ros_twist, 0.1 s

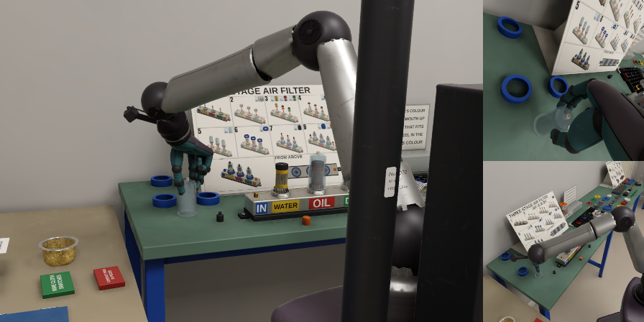R 609 139 68, 0 -1 -100, 60 -80 0, 32, tips 15 22 124, 24 70 125, 6 70 125, -9 40 57, -21 40 52. Base. Camera -508 519 409, 88 -41 -23, -41 -91 2

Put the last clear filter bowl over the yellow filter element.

twist: {linear: {x: -0.004, y: -0.018, z: 0.090}, angular: {x: 0.00, y: 0.00, z: 0.00}}
gripper: {position: 0.018}
thumb: {thumb_x: 0.000, thumb_y: 0.000, thumb_z: 0.000}
index: {index_x: 0.000, index_y: 0.000, index_z: 0.000}
middle: {middle_x: 0.000, middle_y: 0.000, middle_z: 0.000}
ring: {ring_x: -0.009, ring_y: 0.008, ring_z: -0.007}
little: {little_x: 0.000, little_y: 0.000, little_z: 0.000}
cmd_vel: {linear: {x: 0.000, y: 0.000}, angular: {z: 0.00}}
